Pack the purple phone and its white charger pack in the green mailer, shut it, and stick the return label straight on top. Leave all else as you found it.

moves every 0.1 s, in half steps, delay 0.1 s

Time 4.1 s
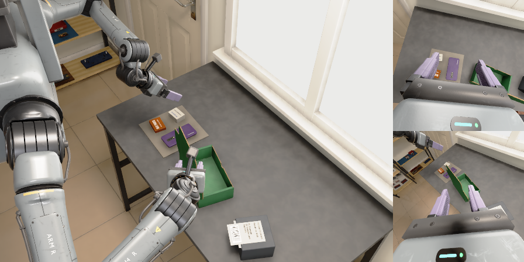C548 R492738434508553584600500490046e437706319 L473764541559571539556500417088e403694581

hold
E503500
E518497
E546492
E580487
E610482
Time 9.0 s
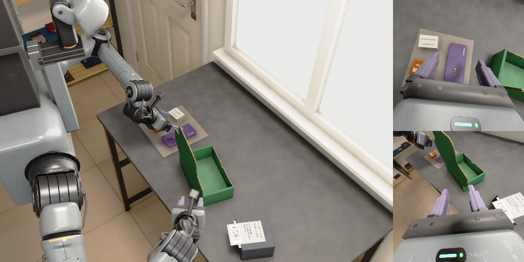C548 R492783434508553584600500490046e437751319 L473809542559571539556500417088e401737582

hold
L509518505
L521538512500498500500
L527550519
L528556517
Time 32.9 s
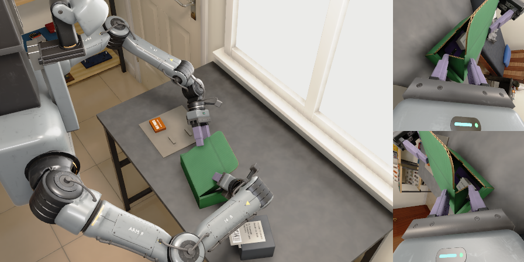C548 R516808472466563570578561483046e486752374 L502808512518563425451439437046e422723575

Re516460485
Re516458487
Re514460490 L500500500
Re514460492
Re513458494
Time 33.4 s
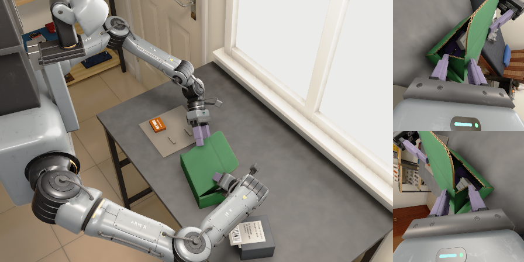C548 R517808472466563570578561483046e491741370 L502808512518563425451439438046e422723575

Re511458498
Re511460500
Re510460502
Re511460506
Re508462507
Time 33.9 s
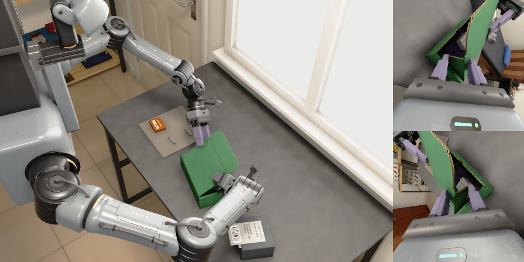C548 R517808472466563570578561483046e494730370 L502808512518563425451439438046e422723575

Re510462512
Re508460514
R498500499e508468514 L497500503
R499500496e504484506 L491494520
R500500494e502492501 L481488534497492503500
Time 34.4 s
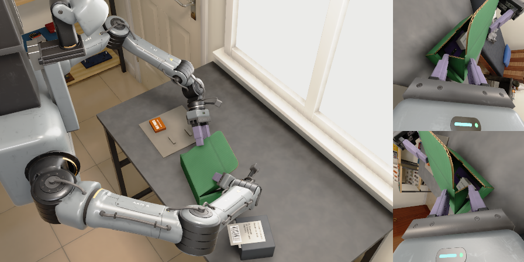C548 R517808471466563569578561483047e496720372 L502808513518563425451439438046e421723575

R503502492 L467486520487468512500
R503502491 L455486494478442524500
R502502490 L447488470472424530500e383532547
R501502492 L447488457467414533500e390530534
L449488454464410534500e404526522
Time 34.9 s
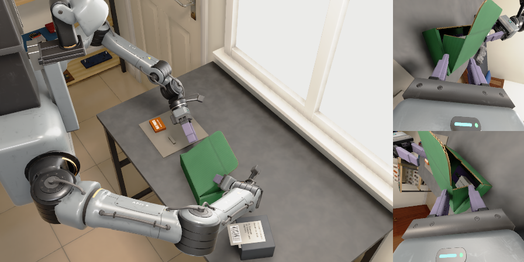C548 R517808469466563570578561483047e496718372 L491804513542556429495423436046e401727585

L453492455464410534500
L463500450464410534500
L476512442467412533500
L500526436469414533500
L518536432470422529500e581578447
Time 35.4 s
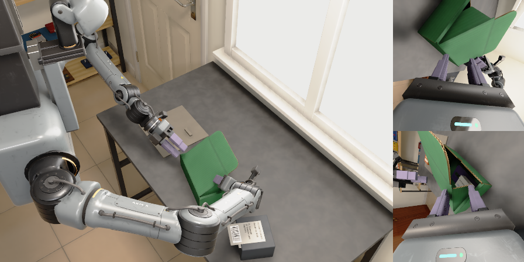C548 R517808469466563570578561483046e496718371 L481805498572557461557419488046e387738586

L530538443479442522500
L533536461488464515500
L531532479495482507500
R501498496 L527524491
R501490479 L516514497
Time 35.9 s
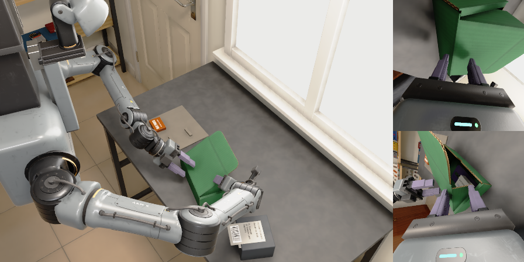C548 R517808469466563569578561483046e496718372 L489814487574564482567430524046e404753573

R511476466499506496500 L505504498
R540454472502522482500 L501502498
R571436492505542463500
R589428518507556451500
R588426539507562445500
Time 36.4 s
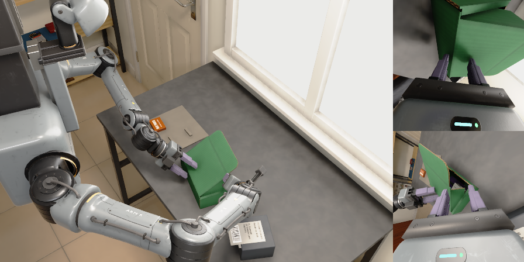C548 R528797464495566575582546466046e493713359 L490815487575564482566429524046e406754572

R556436550507562447500
R522446555508560450500e512506526
R491460560509554452500
R462470563508550456500
R445480563506548460500e529538617
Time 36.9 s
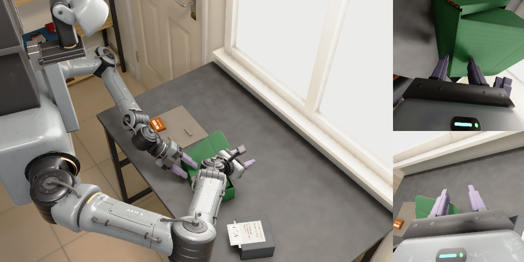C548 R537782478562546563566513426046e493714361 L490815487575564482566429524046e406755572

R437486560505544463500e528514657
R435490555504540467500
R445490546504532472500
R457492535504524478500
R475496521502516488500
